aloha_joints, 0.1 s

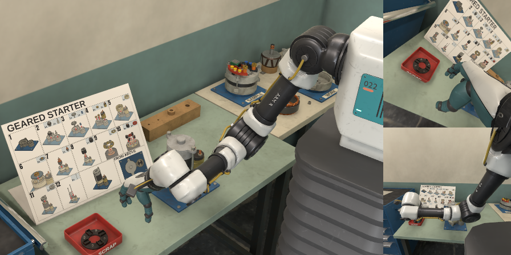R joints 1 25 99 -12 -106 96, 341 -468 122, 0 0 -100, -18 -98 0, 71, tips 15 4 124, 24 90 126, 6 90 125, -10 40 66, -21 39 60. Torso joints 449. Base. Camera 1161 225 1107, -70 -45 -56, -57 82 5
[0.013, 0.429, 1.733, -0.217, -1.845, 1.669, 0.74, 0.015, 0.004, 0.124, 0.024, 0.090, 0.126, 0.006, 0.090, 0.125, -0.010, 0.040, 0.066, -0.021, 0.039, 0.060, 0.449, 0.000, 0.000, 0.000]

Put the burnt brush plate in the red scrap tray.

done
